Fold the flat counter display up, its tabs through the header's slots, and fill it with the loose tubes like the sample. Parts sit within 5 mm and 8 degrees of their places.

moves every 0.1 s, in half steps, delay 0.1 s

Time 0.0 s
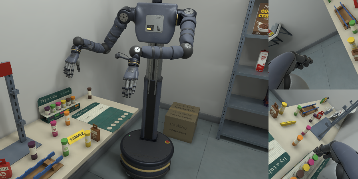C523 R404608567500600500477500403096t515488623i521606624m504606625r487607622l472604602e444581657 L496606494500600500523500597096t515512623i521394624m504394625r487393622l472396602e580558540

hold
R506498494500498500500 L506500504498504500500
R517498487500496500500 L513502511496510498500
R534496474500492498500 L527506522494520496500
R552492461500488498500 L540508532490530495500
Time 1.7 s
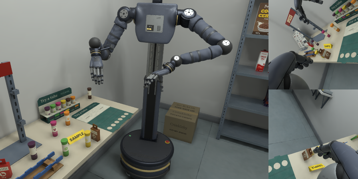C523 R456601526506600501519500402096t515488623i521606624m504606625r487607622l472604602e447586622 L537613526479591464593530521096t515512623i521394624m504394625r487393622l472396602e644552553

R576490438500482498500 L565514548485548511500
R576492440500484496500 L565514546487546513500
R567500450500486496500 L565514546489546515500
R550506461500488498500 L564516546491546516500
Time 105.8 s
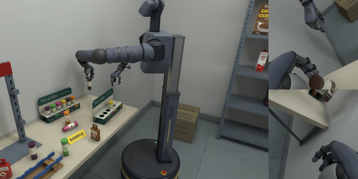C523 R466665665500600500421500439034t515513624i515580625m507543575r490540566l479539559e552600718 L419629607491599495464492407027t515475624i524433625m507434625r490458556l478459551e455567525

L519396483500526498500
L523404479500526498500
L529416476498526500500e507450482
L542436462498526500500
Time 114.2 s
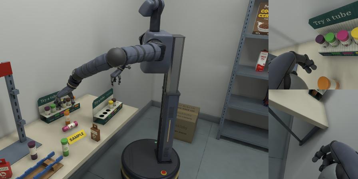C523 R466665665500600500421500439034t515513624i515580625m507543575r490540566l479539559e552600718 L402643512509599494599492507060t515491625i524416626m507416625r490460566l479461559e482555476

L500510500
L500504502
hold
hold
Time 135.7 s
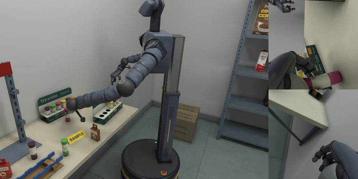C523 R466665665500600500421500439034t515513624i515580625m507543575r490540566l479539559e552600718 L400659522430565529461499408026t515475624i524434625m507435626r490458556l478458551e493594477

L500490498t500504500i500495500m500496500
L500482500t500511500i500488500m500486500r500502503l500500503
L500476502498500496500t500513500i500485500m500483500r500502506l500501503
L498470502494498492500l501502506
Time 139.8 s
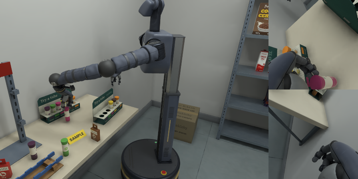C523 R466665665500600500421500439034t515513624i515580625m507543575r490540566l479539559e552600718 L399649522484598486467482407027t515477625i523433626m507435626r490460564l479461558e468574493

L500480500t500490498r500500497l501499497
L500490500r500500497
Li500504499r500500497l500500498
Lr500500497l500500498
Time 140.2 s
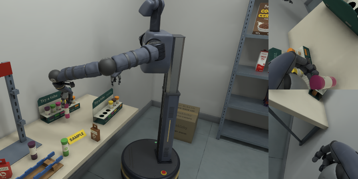C523 R466665665500600500421500439034t515513624i515580625m507543575r490540566l479539559e552600718 L399645522484598486467482407027t515477624i523434625m506436626r490460561l479460555e468572492

Lt500489498l500500498
L500498500r499499498l500499498
L500492500
L502482498500502500500l500499499
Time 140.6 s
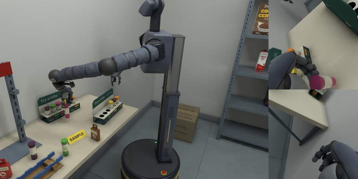C523 R466665665500600500421500439034t515513624i515580625m507543575r490540566l479539559e552600718 L399645522484598486467482407027t515476625i524434625m506436626r490460558l479460552e468572492

L508462492500506500500t500488498r500499499l500499499
L515444483500512500500
L526428471500520500500t500488497m500507497r500498499l500499499
L534416464500526502500
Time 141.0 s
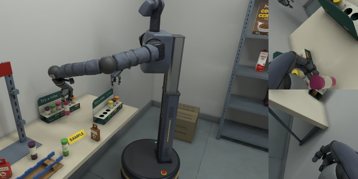C523 R466665665500600500421500439034t515513624i515580625m507543575r490540566l479539559e552600718 L400637520483598487463482409027t515476625i524434625m506436626r490459557l478459551e470568489

L540410460500530500500i499505498m500508497
L544414460500532500500
L554428471502532500500
L567444482502532498500e540470462
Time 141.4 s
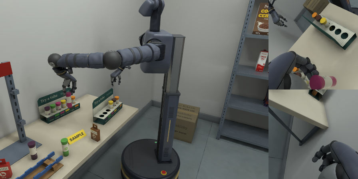C523 R466665665500600500421500439034t515513624i515580625m507543575r490540566l479539559e552600718 L409618512479597491444481420027t515476624i524434625m506436625r490457556l478458551e477559480

L582466497500534498500
L596484509500534500500
L603496522500532500500
L605498528502532500500
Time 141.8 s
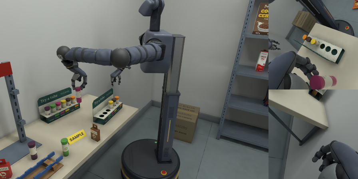C523 R466665665500600500421500439034t515513624i515580625m507543575r490540566l479539559e552600718 L426610511477597497425481436027t515476624i524434625m506436625r490457556l478458551e488555471

L604500534502532498500
L600502540502532498500
L587510549502532498500
L575518558502532498500e502498500
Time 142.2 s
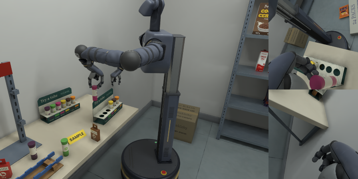C523 R466665665500600500421500439034t515513624i515580625m507543575r490540566l479539559e552600718 L449610518477597504412481456027t515476624i524434625m506436625r490457556l478458551e499556464

L554532569500532498500
L534544576500532498500
L518554571502528498500
L509558559502522500500
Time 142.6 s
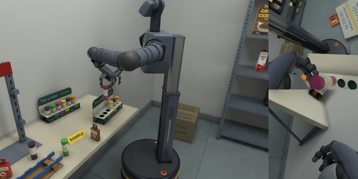C523 R466665665500600500421500439034t515513624i515580625m507543575r490540566l479539559e552600718 L462616533479597509404481479027t515476624i524434625m506436625r490457556l478458551e495557466

L504560538502514500500t499487497
L503560520502508500500
L502556506
L502550500
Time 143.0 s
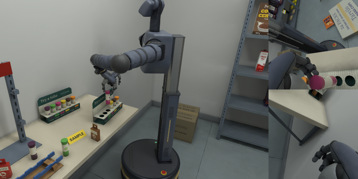C523 R466665665500600500421500439034t515513624i515580625m507543575r490540566l479539559e552600718 L463630542481597512402482491026t514476624i523434625m506436625r490457556l478458551e486562472

L500536500
L500522500
L500510500
hold
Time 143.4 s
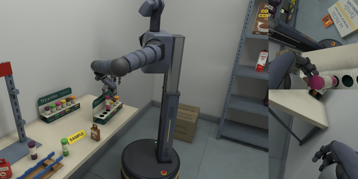C523 R466665665500600500421500439034t515513624i515580625m507543575r490540566l479539559e552600718 L463638542481597513402482491026t514476624i523434625m506436625r490457556l478458551e485566473

hold
L500502500502500500500
L500506500
L500512500504500500500
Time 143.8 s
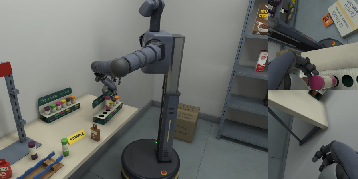C523 R466665665500600500421500439034t515513624i515580625m507543575r490540566l479539559e552600718 L463639542480597514402482491026t514476624i523434625m506436625r490457556l478458551e486567473

L500516500
L500518498502500500500
L500518500
L502524500
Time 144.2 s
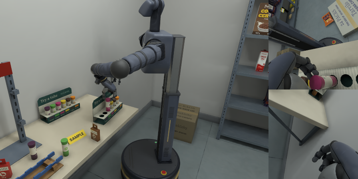C523 R466665665500600500421500439034t515513624i515580625m507543575r490540566l479539559e552600718 L463643542480597515402482490026t514476624i523434625m506436625r490457556l478458551e486568472

L502530500
L500532500e496506504
L500532500t501488498m500509497
L500526500
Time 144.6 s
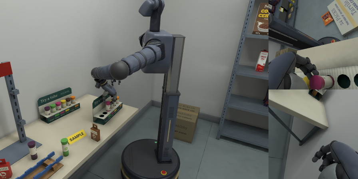C523 R466665665500600500421500439034t515513624i515580625m507543575r490540566l479539559e552600718 L463649542480597515402482491026t514476624i523434625m506436625r490457556l478458551e485571473

L500518500
L500508500
Li500503500
hold
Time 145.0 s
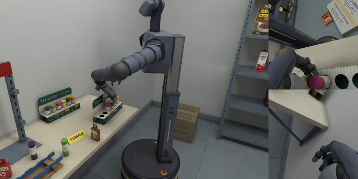C523 R466665665500600500421500439034t515513624i515580625m507543575r490540566l479539559e552600718 L463652542480597515402482490026t514477625i523435625m506436625r490457556l478458551e485572474

hold
Lt500493499i499502500m500504499
L500502500t500501500i500500499m500501500
L500500500t500502500i500498500m500499500
L498496500t500502500i500497500m500497500
L498490500t500503500i500496500m500496500
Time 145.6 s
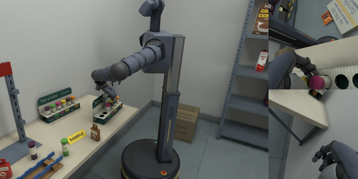C523 R466665665500600500421500439034t515513624i515580625m507543575r490540566l479539559e552600718 L463652542480597515402482490029t514479625i524434625m506436626r490457556l478458551e485572474

L500484498500498500500t500506500i500492500m500489500r500501502l500501501
L497478490500490500500t500513500i500484501m500482500r500503503l501503503
L491474477500482500500t501509500r500502506l500501504
L484474461498470500500i500492500r500501504l500501503
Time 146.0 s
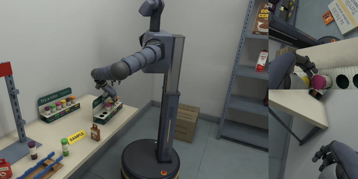C523 R466665665500600500421500439034t515513624i515580625m507543575r490540566l479539559e552600718 L463649541480597515403482487047t514486625i524424625m506424626r490459558l478460552e486571473

L479478449498458498500l501501505
L473484440500450498500r500500502
L472486434500446498500r500500502l501500504
L470488432498444498500r500500502l500500502
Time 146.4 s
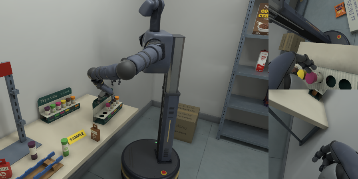C523 R466665665500600500421500439034t515513624i515580625m507543575r490540566l479539559e552600718 L458644531478597508410483459060t515491625i524416625m506416626r490460562l479461558e495568466

L470488434498444498500r500500502
L470490434498444500500r500500502
L470492434498444500500
L470494432500444498500r500500501
